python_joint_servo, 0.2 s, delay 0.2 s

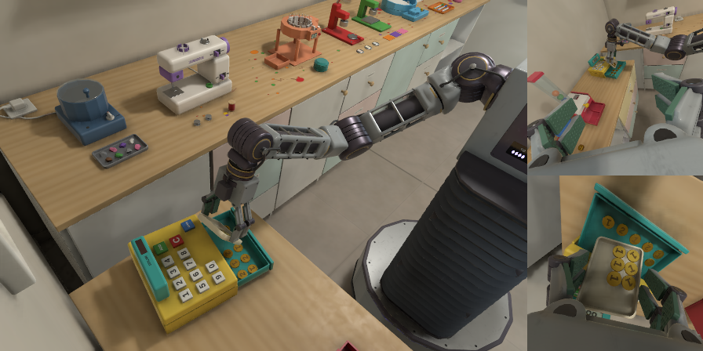R joints 49 28 -6 70 -151 99 172, 741 -458 120, 32 2 -95, -6 100 0, 89. L joints 42 47 -14 136 -93 74 2, 458 81 383, 39 -79 -47, -90 -44 -1, 112. Torso joints 189. Camera 1072 -66 818, -53 -45 -72, -71 70 8
right.servo_j([0.850, 0.484, -0.107, 1.214, -2.644, 1.722, 3.010])
right.gripper.move(0.089)
left.servo_j([0.738, 0.817, -0.251, 2.368, -1.623, 1.296, 0.041])
left.gripper.move(0.112)
torso.move(0.189)

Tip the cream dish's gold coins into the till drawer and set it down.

right.servo_j([0.853, 0.457, -0.074, 1.203, -2.680, 1.726, 3.010])
right.gripper.move(0.080)
left.servo_j([0.736, 0.817, -0.250, 2.369, -1.623, 1.295, 0.041])
